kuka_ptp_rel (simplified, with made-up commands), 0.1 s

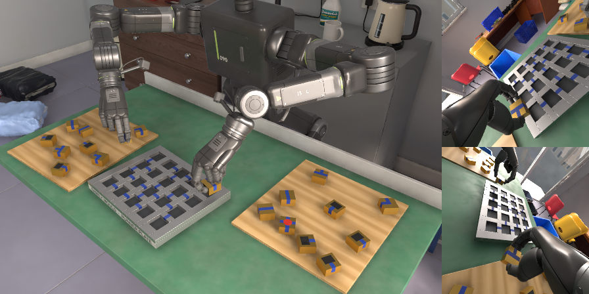R joints 106 28 -95 90 93 -51 3, 559 -4 78, 0 0 -100, 52 86 0, 31, tips 15 23 125, 24 69 125, 7 69 125, -10 43 56, -22 42 51. L joints -48 113 53 107 81 -48 32, 541 331 79, -1 0 -100, -98 19 1, 31, tips 16 -23 124, 24 -69 125, 6 -69 125, -10 -43 56, -22 -42 51. Torso joints 182. Base. Camera 1071 874 704, -59 -57 -57, -69 72 0

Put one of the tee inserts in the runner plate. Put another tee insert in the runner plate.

R: PTP_REL {A1 -1.39, A2 -3.72, A3 2.10, A4 -5.31, A5 3.48, A6 -2.52, A7 -8.21}
R: GRIP(15.8)
L: PTP_REL {A1 -1.12, A2 4.98, A3 0.19, A4 -2.86, A5 -0.53, A6 -0.29, A7 4.74}
L: GRIP(15.6)
